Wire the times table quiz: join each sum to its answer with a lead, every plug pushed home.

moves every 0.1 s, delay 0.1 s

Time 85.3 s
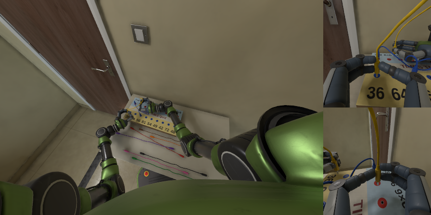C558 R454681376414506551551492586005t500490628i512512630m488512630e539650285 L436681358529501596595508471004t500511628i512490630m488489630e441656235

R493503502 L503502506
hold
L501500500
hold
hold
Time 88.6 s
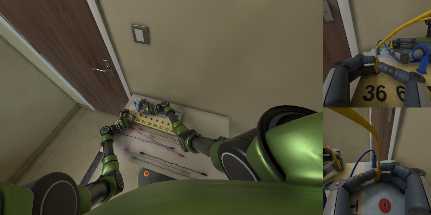C557 R452688378415513552550487585004t500491627i512513630m488512630e537649290 L436688361529502596595513471002t500509625i512489630m488489630e438656240

hold
hold
hold
R501507498 L501505499t500488493
R502502498t500510493i500490495m500490494 L501500499t500492495i500510494m500510494
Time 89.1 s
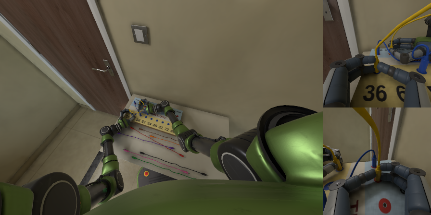C557 R452688378415513552550487585004t500491627i512513630m488512630e537649290 L436688361529502596595513471002t500508625i512489630m488489630e438656241

R501501498t500502499i500496498m500497498 L501499499t500500501i500503498m500502498
R502501498t500494502i500502500m500502500 L501499498t500506504i500497500m500497500
R506500495t500493502i500502501m500503500 L500498494t500508504i500496500m500496500
R512499491t500494502i500502501 L498497487t500508504m500496500
R524494484t500496502m500502500 L493492474t500504502i500498500
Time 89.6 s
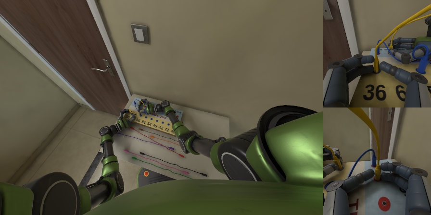C558 R453688376416514552550488586013t500485629i512515631m488514630e538649286 L437687359529504596595513470012t500515629i512486631m488486631e440656237

R535489477t500497501 L489487461t500501500i500499500m500499500
R543486473t500498501m500500501 L486484449t500499499
R544486473m500499500 L485484445
R532490481t500500501 L489489458i500501500
R518494489t500502500
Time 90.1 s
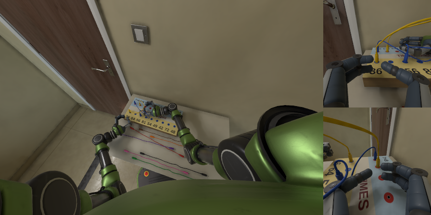C558 R467684367416514552550488586017t500482630i512515631m488515631e545654274 L432682343529504596595513471015t500516629i512484631m488484631e445656227

Rt500502499
hold
R500500500t500501499
hold
R508498495 L499498495
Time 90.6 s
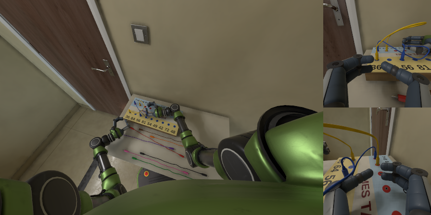C558 R470683366416514552550488586014t500484630i512515631m488515631e547655270 L431682339529503596595513470014t500516629i512485631m488484631e448656224

R520495488 L497497489
R532493481 L495496483
R539491476 L495495480
R541490475 L494494478
R541490474 L494494478
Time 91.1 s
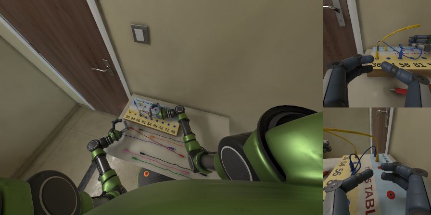C558 R481681359416514552550488586014t500484629i512515631m488515631e550656261 L429680333529503596595513470014t500516629i512485631m488484631e451656222

R534492479 L495495482
R522495486 L497497489
hold
hold
hold
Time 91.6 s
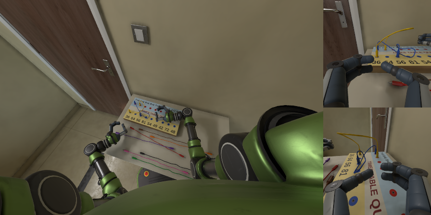C558 R490679354416514552550488586014t500484629i512515631m488515631e551656255 L427679329529503596595513471014t500516629i512485631m488484631e453655221

R500500499
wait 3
R500500500
hold
hold
R500500499
hold
hold
R500498499 L500498499
R500494499e500495501 L500494499e500495500
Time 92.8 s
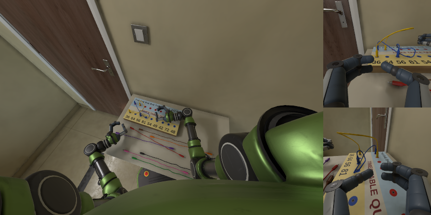C558 R490679354416514552550488586014t500484629i512515631m488515631e551656255 L427679329529503596595513471014t500516629i512485631m488484631e453655220

R500487499e500488501 L500487499e500488500
R501480499e500480501 L500480499e499480501
R501473499e500475501 L500473499e500475500
R501467499e500473500 L500467499e500473500
R500467499e500472501 L501467499e500472500
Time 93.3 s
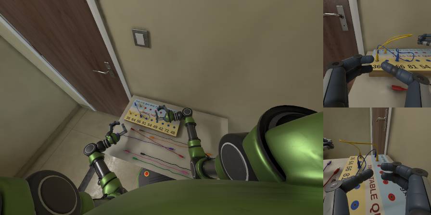C558 R490678354415514552550488586014t500484629i512515631m488515631e551657255 L427678329529503596595513470014t500516629i512485631m488484631e453656220

R500468499e500472501 L501468499e500472500
R500470499e500472501 L501470499e500472500
R500472499e500472501 L500472499e499472501
R500472499e500472501 L500472499e499472501
R500472499e500472501 L500472499e499472501
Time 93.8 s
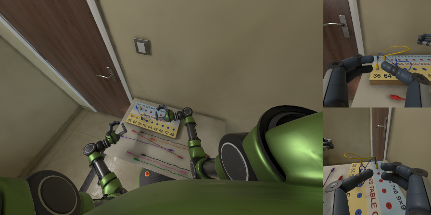C558 R490677354415514552550488586014t500484629i512515631m488515631e551657255 L428677329529503596595513470014t500516629i512485631m488484631e453656220

R500471499e500472501 L500471500e499472501
R501471499e500472501 L500471500e499472500
R501472499e500472501 L500471499e499472501
R501473499e500472501 L500472499e500472500
R500473499e500472501 L500472499e500472500
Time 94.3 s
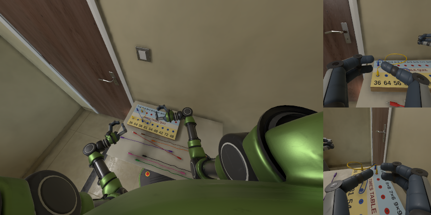C558 R490677354416514552550488586014t500484629i512515631m488515631e551657255 L427677329529503596595513470014t500516629i512485631m488484631e453656220

R500472499e500472501 L501472499e500472500
R500471499e500472501 L501472499e500472500
R500472499e500472501 L501473499e499472500
R500476499e500472502 L500476499e499472501
R500482499e500476502 L500482499e498477502
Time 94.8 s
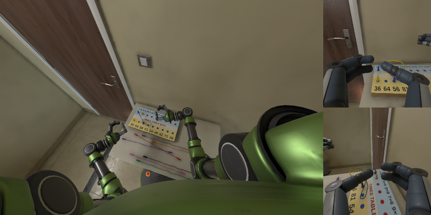C558 R490677354416514552550488586014t500484629i512515631m488515631e551657255 L428677329529503596595513471014t500516629i512485631m488484631e453656220

hold
hold
hold
hold
R504498492497500494500t500499500i500501500m500502500 L499502498498501508500t500501500i500498500m500499500
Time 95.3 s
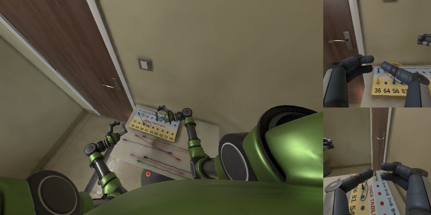C558 R490679354416514552550488586014t500484629i512515631m488515631e551656255 L427679329529503596595513470014t500516629i512485631m488484631e453655220

R508498484495500488500 L498506496496503516500
R513503473492500481500 L495512495494505525500
R516509466491500478500t500499500 L493519493491506529500
R518516460490500476500 L492524493489508531500
R520521458490500476500 L491529492488509532500
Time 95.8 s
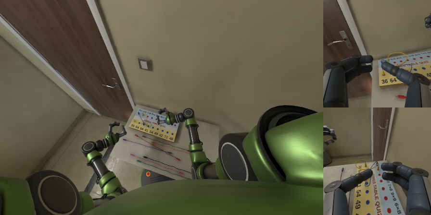C558 R494682344422538549547485587017t500482630i512516631m488517631e551656246 L426685327532521593585538463017t500517629i512483631m488483631e452655221

R520525457490500476500 L491532492487510531500
R521527456490500477500 L490534492486511530500
R521529455490500477500 L490535492485512528500
R521530455490500478500 L490536492484513527500
R520532455490500478500 L491537492483514526500
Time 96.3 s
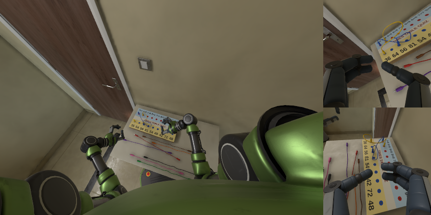C558 R503694326439567542542483589017t500482630i512516631m488517631e553654233 L422700324531550581557558442017t500517629i512483631m488483631e449656223

R520533456490500478500 L491537493482515525500
R520534456491500478500 L491537493482516524500
R520535456491500478500 L491537493482517524500
R520536457491500478500 L491537494481518523500
R520538458491500478500 L492536494481518522500
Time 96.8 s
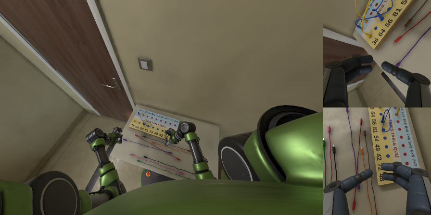C558 R510707310460586532537483591017t500482630i512516631m488517631e557652225 L418714322526575561525556421017t500517629i512483631m488483631e445656227

R519539460491500478500 L493534495480519521500
R518541461490500478500 L494533495480520521500
R516542464490500478500 L494531496479520520500
R514543467490500478500 L495530496479520519500
R511542474492500481500 L496526498481518516500
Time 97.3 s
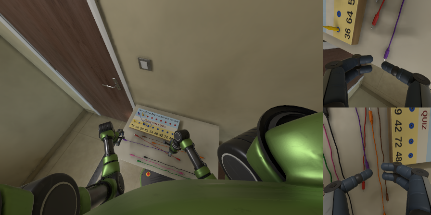C558 R519725293491598519532485594017t500482630i512516631m488517631e565650223 L415730319512595529484531406017t500517629i512483631m488483631e440656240

R508538481494500486500 L498521498484514512500
R505526489497500492500 L499513499489509508500
hold
hold
hold
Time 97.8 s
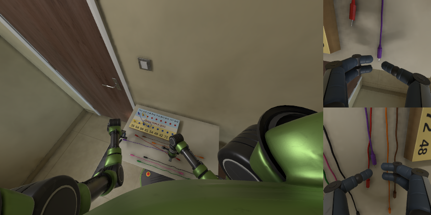C558 R521736288504599513530486594017t500482630i512516631m488517631e567651227 L414736318504599513469514406017t500517629i512483631m488483631e439655246

L500499499
hold
hold
hold
R500499500 L500500500
hold
hold
R500500500
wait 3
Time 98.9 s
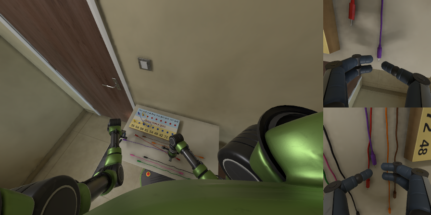C558 R521736289504599513530486594017t500482630i512516631m488517631e567651228 L414736318504599513469514406017t500517629i512483631m488483631e438655247

R493509503494497501500 L506509498494498501500
R488517507489495503500 L512517497489497503500
R486522509487494503500 L514522497487496503500
R490521507490495503500 L511521498490497503500
R494517504 L506517498
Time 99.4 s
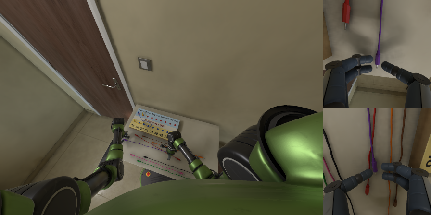C558 R518741291501600503526497597017t500482630i512516631m488517631e562654234 L417741318501600503472503404017t500517629i512483631m488483631e438653253

R498513500 L503513497
R499509499 L501509497
R500507498500500500500 L501507498
hold
L500503500
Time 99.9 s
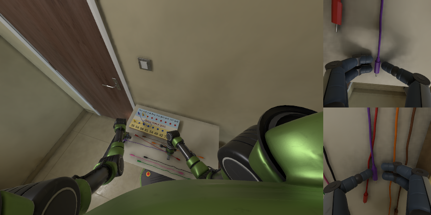C558 R516746291500600500524500597017t500483629i512516631m488517631e559655240 L418746317500600500473500404016t500517628i512483631m488483631e437652259

Lt500501501
Lt500501502
Rt500500502
Lt500502502
Rt500504501i500494500m500495500 Lt500497501i500505500m500505500
Rt500499501
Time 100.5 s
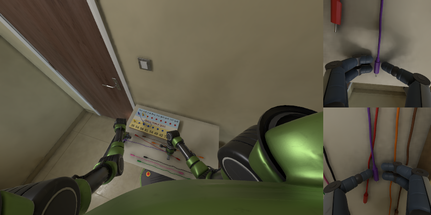C558 R516745291500600500524500597017t500483629i512516631m488517631e559655240 L418746317500600499473499404016t500517628i512484631m488484631e437652259

Ri500494500m500495500 Lt500496501i500505500m500505500
Ri500494500m500495500 Lt500497501i500505500m500505500
Ri500494500m500495500 Lt500502501i500505500m500501500
Rt500499501i500494500m500495500 Lt500501501i500500499
Ri500494500m500495500 Lt500497498i500502498m500502498
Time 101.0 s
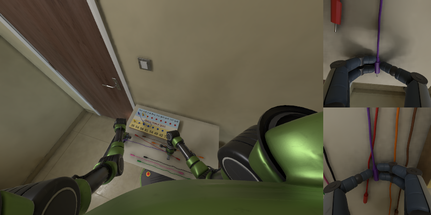C558 R516745291500600500524501597009t500483629i512508631m488510631e559655240 L418746317500600500473500404007t500514628i512490631m488489631e437652259

Ri500494500m500499500 Lt500493496i500504497m500505497
Rt500503499i500497498m500497498 Lt500491496i500506497m500507497
Rt500508497i500495496m500495497
Rt500511495i500493494m500493495
Lm500506497
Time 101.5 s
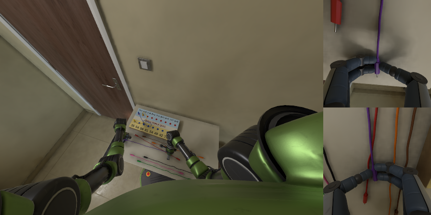C558 R516746291500600499524501597005t500483628i512503631m488506631e559655239 L418746317500600500473500404005t500512627i512490629m488490630e437652258

R500500500t500509496 L501499499i500506497
R500497500t500506498i500496497m500496498 L501496499
R499491501t500503500i500498499m500498499 L502491499
R497484501t500502500 L504484499
R497483500 L504483498
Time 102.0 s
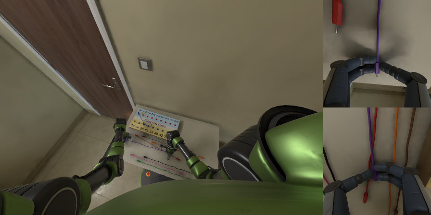C558 R516745291500600500524500597003t500484628i512503631m488506630e559655239 L418745317500600500473500404005t500512627i512490630m488490630e438652257

R498488499t500504498i500496497m500497498 L503487498
Rt500505498m500496498
L501498499
Ri500495497m500495498
Rt500506497m500495497
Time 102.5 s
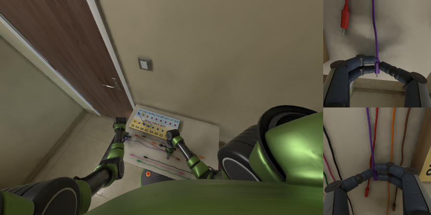C558 R515741291500600500524500597003t500484629i512504631m488506630e560655238 L419741317500600500473500404005t500512627i512490630m488490630e438653255

R499498500500500501500 L500499499501499499500
R498488504502501504500t500507496i500493496m500494496 L501493499504496494500
R495478509504502508500 L502487499507491489500
R492470518507503514500 L505481499511486482500
R488467525509503518500 L509477500513482478500
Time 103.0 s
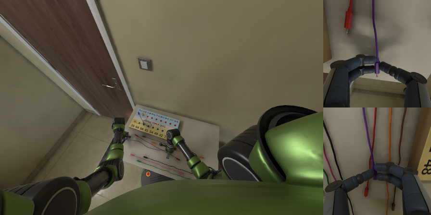C558 R515738292497600501525499597001t500486628i512503631m488505630e560654237 L419740316505600503476504403005t500512627i512490630m488490630e438654252

R485466531510503521500t500504499i500494496m500495497 L513476501515480475500
R483467536510504522500 L516475502515480475500
R482469539510504522500 L519475503516480474500
R481471541510504522500t500503500i500500499m500498500 L521475503516480474500
R480472542510504521500t500503499m500498500 L523475504516480474500
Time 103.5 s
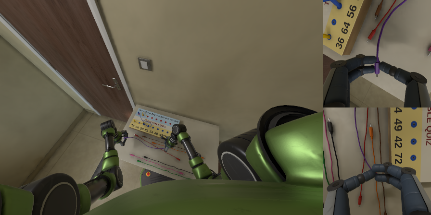C558 R508725305470594515530495595000t500489627i512499628m488501628e558654234 L425730318532591527507526404005t500512627i512490630m488490630e438655242

R482476536509503518500t500504498i500499499m500498499 L521479503513483478500
R489484524t500505497m500497498 L514486502508489486500
R495492511t500505497i500497498
Rm500497499
Rt500501499i500499499m500499500
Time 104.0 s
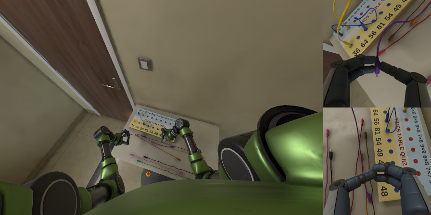C558 R502716319451584525535492593000t500492626i512500628m488500628e555655238 L432722320547574548535535413005t500512627i512490630m488490630e441656235

Rt500497502i500502502m500502502
R500498499i500503502m500503502 L500498499
R500493499t500498502e500493500 L500493499e500493500
R501484499t500501500i500500499m500499500e500485500 L500484499e500485500
R501475499t500505497i500497498m500496498e500477500 L501475499e500477500
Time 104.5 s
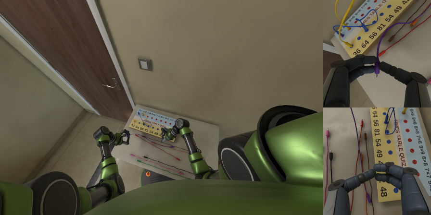C558 R502716319451584526535492593000t500489628i512502630m488502630e555655238 L432722320547574548535535413005t500512627i512490630m488490630e441657234

R501471499t500507496i500495497m500495497e500473500 L501470499e500473499
R500471499t500505497i500496498e500472500 L501470499e500472500
R500476499t500500501i500500501m500501500e500474501 L500476499e500473501
R500485499t500497502i500502501m500503501
Ri500502501m500502501 L500494499
